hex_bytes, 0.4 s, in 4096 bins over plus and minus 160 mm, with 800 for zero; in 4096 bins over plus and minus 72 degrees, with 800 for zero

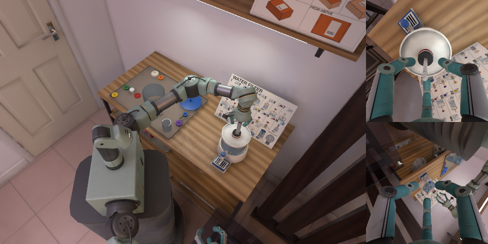R 83 969 182, -8 64 76, -6 -77 64, 40, tips 0 -28 147, 24 14 147, -24 14 147. L 274 1023 713, 0 100 0, -71 0 71, 55, tips 0 35 147, 31 -18 146, -31 -18 147. Base. Camera 1268, -1 81 59, 100 2 0

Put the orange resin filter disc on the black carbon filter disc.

801801800800800800B788008008008008008008008008007BEC6A82C8037F889F9EE800800800800800800800800800800800800
